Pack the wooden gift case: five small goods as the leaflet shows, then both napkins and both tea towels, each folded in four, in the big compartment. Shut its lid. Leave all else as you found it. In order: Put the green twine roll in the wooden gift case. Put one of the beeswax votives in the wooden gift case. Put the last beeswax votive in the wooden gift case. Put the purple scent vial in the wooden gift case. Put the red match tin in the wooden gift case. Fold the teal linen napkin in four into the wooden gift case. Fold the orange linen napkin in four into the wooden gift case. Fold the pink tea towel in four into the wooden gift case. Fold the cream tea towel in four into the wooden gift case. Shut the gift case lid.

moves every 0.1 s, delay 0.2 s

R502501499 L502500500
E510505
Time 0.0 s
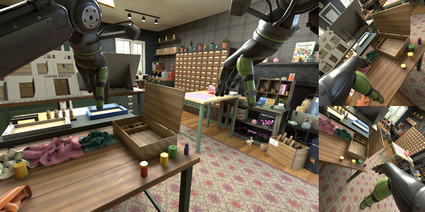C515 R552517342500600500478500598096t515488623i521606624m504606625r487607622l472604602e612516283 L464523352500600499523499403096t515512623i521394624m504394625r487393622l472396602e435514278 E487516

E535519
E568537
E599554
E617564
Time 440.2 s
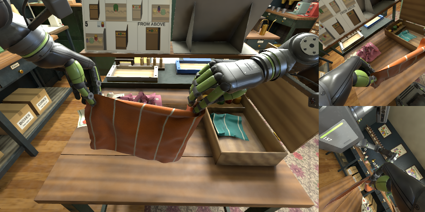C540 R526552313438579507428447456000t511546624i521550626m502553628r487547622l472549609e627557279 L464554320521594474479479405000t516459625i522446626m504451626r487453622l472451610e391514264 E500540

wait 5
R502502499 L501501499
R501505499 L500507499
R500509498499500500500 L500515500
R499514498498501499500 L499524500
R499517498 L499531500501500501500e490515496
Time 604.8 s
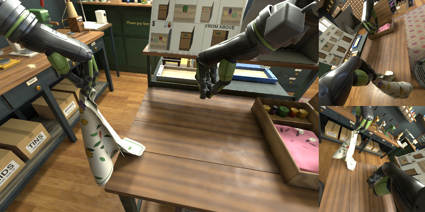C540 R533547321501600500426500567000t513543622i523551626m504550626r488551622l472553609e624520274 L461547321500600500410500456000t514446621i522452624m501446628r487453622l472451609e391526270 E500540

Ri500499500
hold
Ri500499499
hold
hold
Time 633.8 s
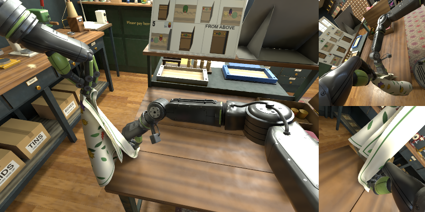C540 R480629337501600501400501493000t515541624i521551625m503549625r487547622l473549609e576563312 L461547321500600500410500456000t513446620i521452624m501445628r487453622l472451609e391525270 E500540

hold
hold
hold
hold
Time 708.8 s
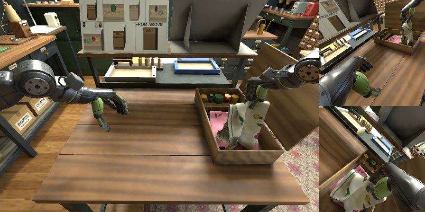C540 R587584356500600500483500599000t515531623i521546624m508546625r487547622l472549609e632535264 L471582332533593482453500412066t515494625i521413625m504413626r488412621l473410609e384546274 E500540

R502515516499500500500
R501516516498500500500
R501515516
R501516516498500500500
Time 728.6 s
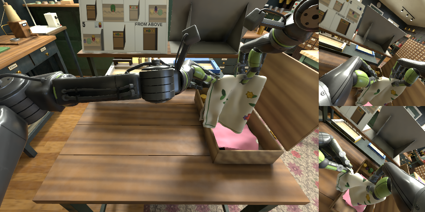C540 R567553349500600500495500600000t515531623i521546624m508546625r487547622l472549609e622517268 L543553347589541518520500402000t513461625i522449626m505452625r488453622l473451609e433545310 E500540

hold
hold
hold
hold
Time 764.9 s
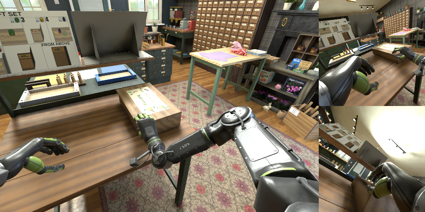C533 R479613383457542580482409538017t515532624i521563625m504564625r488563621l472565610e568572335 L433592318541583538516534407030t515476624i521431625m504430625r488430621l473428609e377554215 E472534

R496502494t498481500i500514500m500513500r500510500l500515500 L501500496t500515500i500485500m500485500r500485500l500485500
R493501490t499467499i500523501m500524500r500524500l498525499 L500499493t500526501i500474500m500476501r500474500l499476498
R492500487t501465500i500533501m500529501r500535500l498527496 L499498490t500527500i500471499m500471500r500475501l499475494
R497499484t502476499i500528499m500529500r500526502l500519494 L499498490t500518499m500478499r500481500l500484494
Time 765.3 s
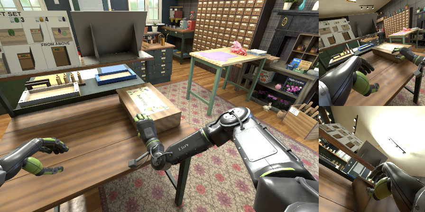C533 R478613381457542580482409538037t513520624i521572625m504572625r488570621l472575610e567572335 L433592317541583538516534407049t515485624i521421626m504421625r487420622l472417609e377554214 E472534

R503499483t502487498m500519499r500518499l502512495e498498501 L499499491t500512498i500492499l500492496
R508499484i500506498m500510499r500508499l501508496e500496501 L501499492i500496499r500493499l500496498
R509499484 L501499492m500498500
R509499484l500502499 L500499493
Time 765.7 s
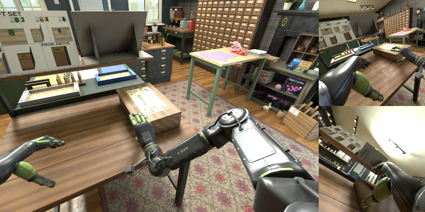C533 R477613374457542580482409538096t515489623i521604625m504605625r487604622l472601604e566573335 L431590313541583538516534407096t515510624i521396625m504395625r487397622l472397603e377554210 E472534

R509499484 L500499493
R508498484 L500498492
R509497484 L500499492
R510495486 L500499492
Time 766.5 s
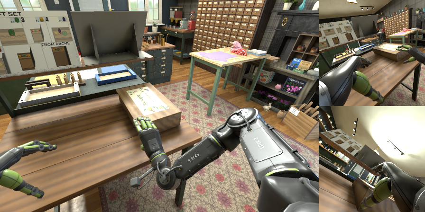C533 R484609362457542580482409538096t515488623i521604625m504606625r487607622l472604602e573572334 L429588307541583538516534407096t515512623i521394624m504393625r487393622l472396602e377553202 E472534

R512487495 L500499492
R511487495 L500499493
R511487494 L501499493
R512488494 L500499493
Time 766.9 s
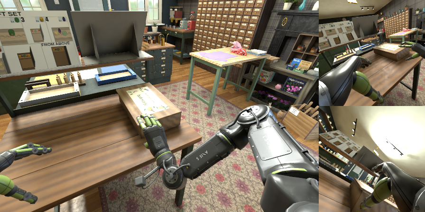C533 R489603360457542580482409538096t515488623i521604625m504606625r487607622l472604602e578569333 L428587304541583538516534407096t515512623i521394624m504393625r487393622l472396602e377553198 E472534

R512488494e512499495 L500499492
R512487494 L501498492
R511488494 L501498493
R509490495 L501500494
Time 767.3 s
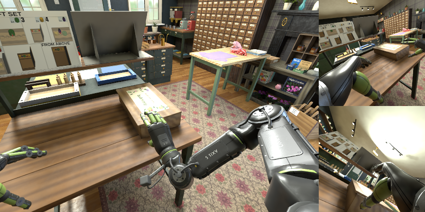C533 R493597357457542580482409538096t515488623i521604625m504606625r487607622l472604602e585567330 L427587300541583538516534407096t515512623i521394624m504393625r487393622l472396602e378553194 E472534

R507493497 L501501496
L502501498
R503500500
R502501500
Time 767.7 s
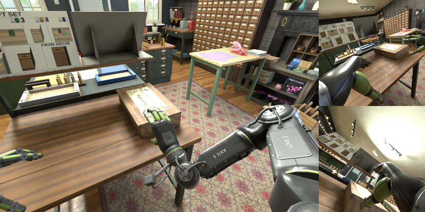C533 R496593355457542580482409538096t515488623i521604625m504606625r487607622l472604602e590566328 L426586298541583538516534407096t515512623i521394624m504393625r487393622l472396602e378553191 E472534

hold
hold
hold
hold
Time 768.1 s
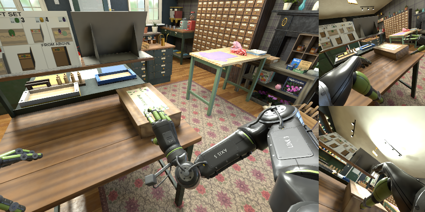C533 R496593355457542580482409538096t515488623i521604625m504606625r487607622l472604602e591566328 L426586298541583538516534407096t515512623i521394624m504393625r487393622l472396602e378553190 E472534

hold
hold
hold
hold
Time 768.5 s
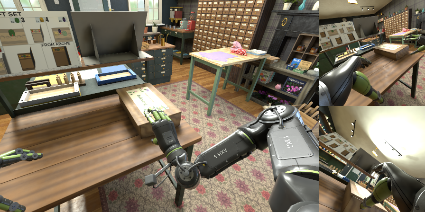C533 R496593355457542580482409538096t515488623i521604625m504606625r487607622l472604602e591566328 L426586298541583538516534407096t515512623i521394624m504393625r487393622l472396602e378553191 E472534

hold
hold
hold
hold
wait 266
done
